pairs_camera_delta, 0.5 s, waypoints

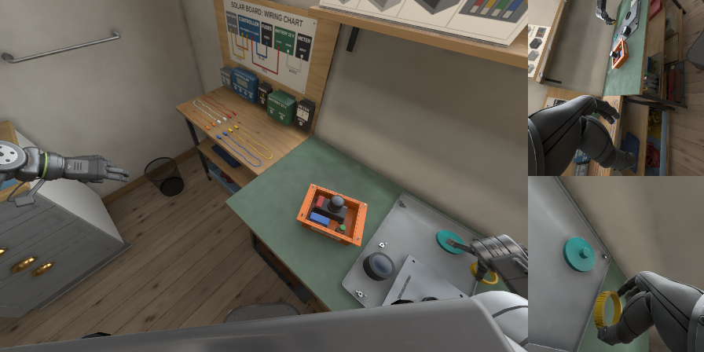R 650 282 566, 21 84 49, 87 -39 29, 34, tips 12 8 104, 12 72 105, 5 38 53, -8 35 48, -18 34 43. L -439 9 556, -7 22 97, -98 14 -10, 56, tips 13 -5 105, 20 -74 106, 5 -74 106, -8 -34 55, -18 -33 50. Base. Head -5 52. Camera 1536, 0 -61 -79

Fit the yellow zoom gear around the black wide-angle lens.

R: position x=+0 y=-37 z=-47 rotation rx=-0.1 ry=-0.1 rz=+0.7 grip=-15 thumb thumb_x=+1 thumb_y=+15 thumb_z=-1 index index_x=+1 index_y=-17 index_z=-1 middle middle_x=+0 middle_y=+0 middle_z=+0 ring ring_x=+0 ring_y=+0 ring_z=+0 little little_x=+0 little_y=+1 little_z=+0 | L: position x=+0 y=+0 z=+0 rotation rx=+0.1 ry=+0.2 rz=+0.3 grip=+1 thumb thumb_x=+0 thumb_y=+0 thumb_z=+0 index index_x=+0 index_y=+0 index_z=+0 middle middle_x=+0 middle_y=+0 middle_z=+0 ring ring_x=+0 ring_y=+0 ring_z=+0 little little_x=+0 little_y=+0 little_z=+0 | base forward=+0 left=+0 turn_left=+0.0
